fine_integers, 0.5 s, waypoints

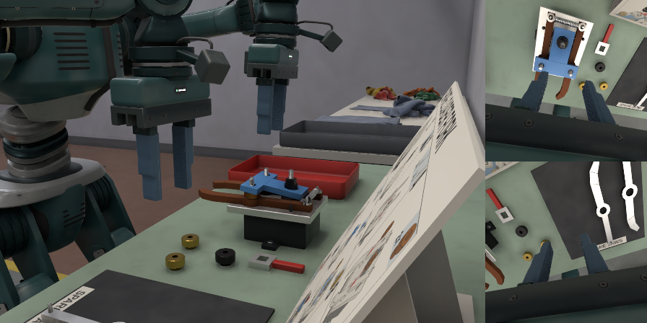R 453 -267 152, -1 0 -100, -16 -99 0, 41. L 489 -24 185, -4 -6 -100, 2 -100 6, 51. Base. Camera 727 -672 294, -40 89 -24, 91 40 -2
45337,-26727,15213,31290,-2476,-125,4085,48882,-2433,18512,30815,356,-688,5077,0,0,0

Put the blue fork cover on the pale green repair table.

45374,-26764,15196,31294,-2478,-128,4085,49636,-1663,18712,31320,-4,-18,5077,-6,-16,0
